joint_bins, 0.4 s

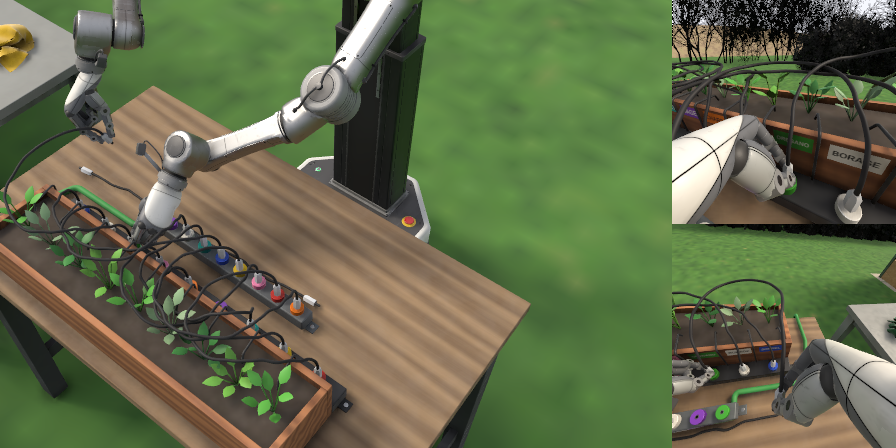R joints 39 43 -44 100 42 -77 92, 687 -200 202, -9 47 -88, 82 -47 -33, 2, tips 16 38 134, 17 63 135, 7 49 67, -11 47 60. L joints 54 9 -82 48 3 -50 143, 793 -24 71, 39 -40 -83, -77 -64 -5, 0, tips 17 -41 134, 17 -64 135, 7 -48 67, -11 -47 60. Torso joints 866. Base. Camera 1334 932 1340, -52 -38 -77, -61 79 2

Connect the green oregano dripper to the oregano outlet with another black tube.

129 127 128 126 128 128 127 0 128 128 128 128 128 128 128 128 128 128 128 128 128 123 121 117 124 133 135 0 128 130 130 127 126 130 128 128 128 128 128 128 128 128 128 128
